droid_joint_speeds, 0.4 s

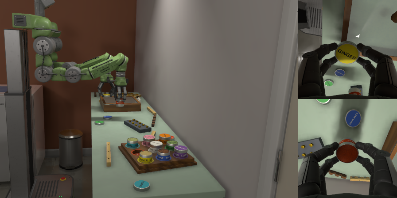R joints 4 -2 79 38 114 155 10, 539 -232 134, 0 0 -100, -16 99 0, 36, tips 19 -26 146, 18 26 146, -18 27 146, -18 -27 146. L joints -30 -8 85 36 61 -148 -80, 468 -24 123, 0 0 -100, 99 16 0, 41, tips 19 28 146, 18 -29 146, -18 -31 146, -18 30 146. Torso joints 723. Base. Camera 312 -1969 515, 23 95 -21, 97 -23 4

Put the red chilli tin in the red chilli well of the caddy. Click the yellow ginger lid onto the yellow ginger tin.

[0.00, 0.01, -0.01, 0.00, 0.00, 0.00, 0.00, 0.83, 0.000, 0.000, 0.000, 0.000, 0.000, 0.000, 0.000, 0.000, 0.000, 0.000, 0.000, 0.000, 0.00, 0.01, -0.01, 0.00, 0.00, 0.00, 0.00, 0.79, 0.000, 0.000, 0.000, 0.000, 0.000, 0.000, 0.000, 0.000, 0.000, 0.000, 0.000, 0.000, 0.000, 0.006, -0.048, 0.000]
